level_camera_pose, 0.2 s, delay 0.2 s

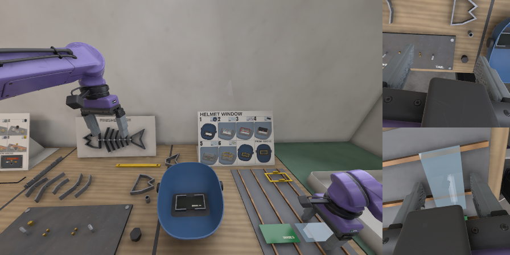R 413 492 210, 0 100 0, 3 0 -100, 70. L -276 218 375, 0 100 0, 99 0 -11, 94. Base. Camera 512, 0 47 88, 100 0 0
R603623303500600500503500400070 L431554344500600500599500489094 B500500500

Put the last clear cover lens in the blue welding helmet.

R603623303500600500503500400044
